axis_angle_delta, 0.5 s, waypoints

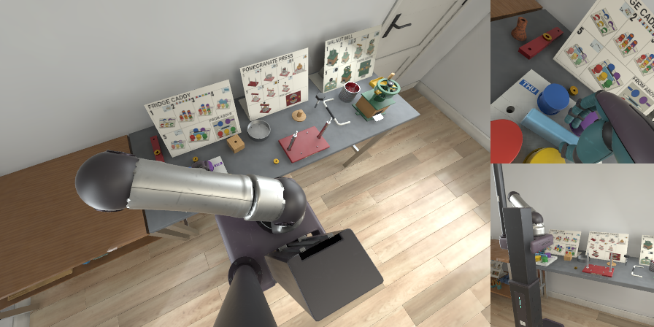R 374 198 85, -4 1 -100, 100 3 -4, 29, tips 15 23 125, 24 67 126, 7 67 126, -10 42 58, -22 41 52. Base. Camera -3 132 904, 39 -17 -90, -40 -92 0

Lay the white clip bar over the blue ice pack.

position: 4.9 -14.8 3.0; rotation: 0.01 -0.02 1.00 23.2; gripper: 2.7; thumb: 0.0 0.2 0.0; index: 0.0 0.2 0.0; middle: -0.1 0.1 -0.1; ring: 0.0 -0.2 0.8; little: 0.1 -0.1 0.6
base: 0.0 0.0 0.0
